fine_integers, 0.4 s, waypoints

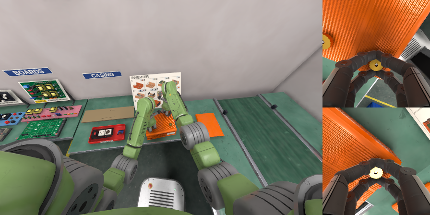R 591 19 923, 0 0 -100, 85 -52 0, 0, tips 18 -5 145, 18 2 145, -18 6 146, -18 -6 146. L 451 128 924, 0 0 -100, -73 -69 0, 0, tips 19 3 146, 18 -4 146, -18 -6 146, -18 6 147. Base. Head 7 52. Camera 109 10 1605, 61 7 -79, 12 -99 0
59103,1920,92348,27374,15324,-33,0,1828,-470,14548,1842,242,14512,-1842,584,14597,-1842,-568,14648,45122,12784,92352,28807,-12405,-7,0,1867,304,14578,1842,-447,14584,-1842,-582,14649,-1842,562,14653,0,0,0,1191,9020

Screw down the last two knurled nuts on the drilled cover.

59062,1938,92368,30848,5660,48,0,1828,530,14048,1842,-1058,13812,-1842,-1016,13797,-1842,1095,13848,45087,12800,92400,23231,-21141,-75,0,1885,-811,13977,1842,1205,13708,-1842,1256,13715,-1842,-1347,13649,0,-1,-2,1185,9019
